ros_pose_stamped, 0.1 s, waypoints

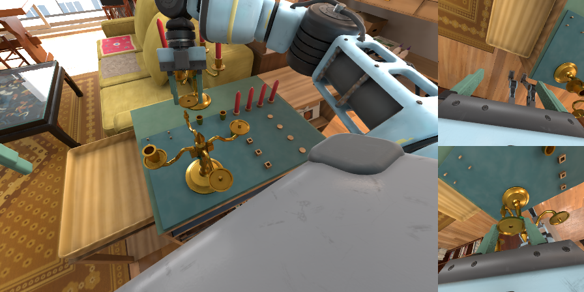R 550 -161 253, -39 20 -90, -45 -89 0, 54. L 473 225 305, 0 0 -100, 0 -100 0, 110. Base. Head -32 54. Camera 197 -39 534, 50 -31 -81, -53 -85 0
right_pose: {position: {x: 0.5499, y: -0.1606, z: 0.2534}, orientation: {x: -0.948, y: 0.224, z: 0.219, w: 0.052}}
right_gripper: {position: 0.0545}
left_pose: {position: {x: 0.4731, y: 0.2249, z: 0.3053}, orientation: {x: 1.000, y: -0.001, z: -0.001, w: 0.001}}
left_gripper: {position: 0.1100}
base: {forward: 0.0000, left: 0.0000, turn_left: 0.000}
head: {pan: -0.560, tilt: 0.941}

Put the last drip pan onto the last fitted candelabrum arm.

right_pose: {position: {x: 0.5551, y: -0.1446, z: 0.2441}, orientation: {x: -0.944, y: 0.241, z: 0.218, w: 0.055}}
right_gripper: {position: 0.0451}
left_pose: {position: {x: 0.4731, y: 0.2247, z: 0.3055}, orientation: {x: 1.000, y: 0.000, z: 0.000, w: 0.000}}
base: {forward: 0.0001, left: 0.0000, turn_left: 0.001}
head: {pan: -0.556, tilt: 0.940}
